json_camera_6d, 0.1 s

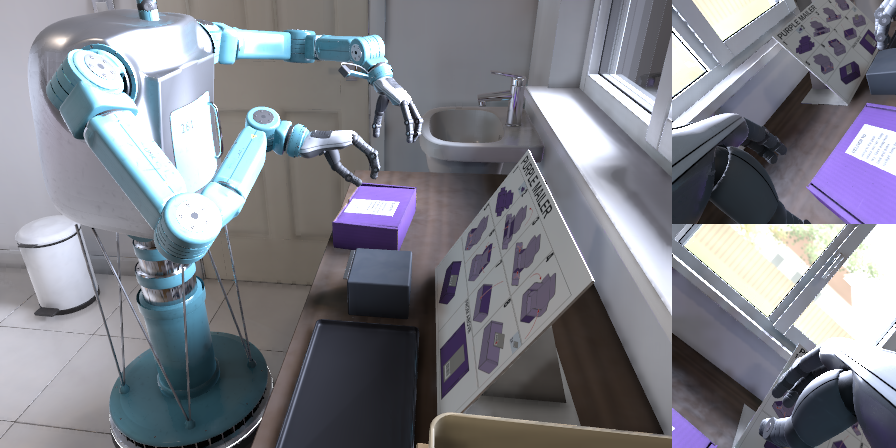R 57 -98 1048, 61 73 31, 77 -46 -45, 24, tips 15 27 125, 21 66 126, 4 67 126. L 140 -218 1268, -4 96 29, -77 -21 61, 86, tips 15 4 124, 21 -98 126, 4 -97 125. Base. Camera 586, -4 -89 -46
{"right": {"position": [0.057, -0.098, 1.048], "rotation": [0.184, -0.511, 0.840, 0.771, -0.455, -0.446], "gripper": 0.024, "thumb": [0.015, 0.027, 0.125], "index": [0.021, 0.066, 0.126], "middle": [0.004, 0.067, 0.126]}, "left": {"position": [0.140, -0.218, 1.268], "rotation": [-0.641, 0.200, -0.741, -0.767, -0.214, 0.605], "gripper": 0.086, "thumb": [0.015, 0.004, 0.124], "index": [0.021, -0.098, 0.126], "middle": [0.004, -0.097, 0.125]}, "base": [0.000, 0.000, 0.000]}

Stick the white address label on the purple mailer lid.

{"right": {"position": [0.046, -0.074, 1.018], "rotation": [0.161, -0.520, 0.839, 0.804, -0.424, -0.418], "gripper": 0.028, "thumb": [0.015, 0.025, 0.125], "index": [0.021, 0.069, 0.126], "middle": [0.004, 0.069, 0.126]}, "left": {"position": [0.152, -0.229, 1.306], "rotation": [-0.616, 0.214, -0.758, -0.788, -0.147, 0.598], "gripper": 0.090, "thumb": [0.015, 0.006, 0.124], "index": [0.021, -0.099, 0.126], "middle": [0.004, -0.099, 0.125]}, "base": [0.000, 0.000, 0.000]}
